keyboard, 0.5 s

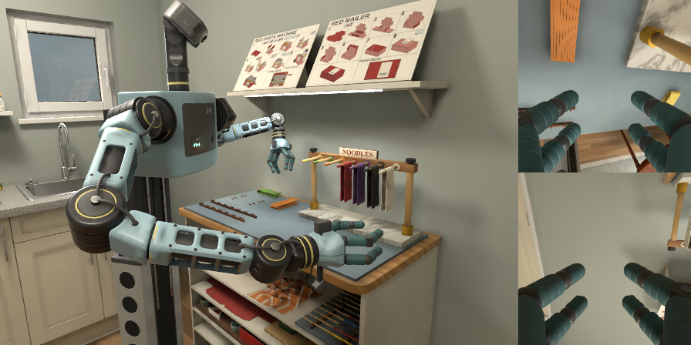R 214 275 660, 92 0 40, -40 0 92, 36, tips 18 -26 131, 19 26 131, -19 26 131, -19 -26 131. L 94 288 1486, 6 92 -39, 77 -29 -56, 49, tips 19 33 131, 19 -32 131, -19 -32 131, -19 33 131. Base. Camera 1368, 0 20 98, 100 2 0

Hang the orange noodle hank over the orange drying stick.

R> a1 L> d6 f98 w33 i14 e6 l8
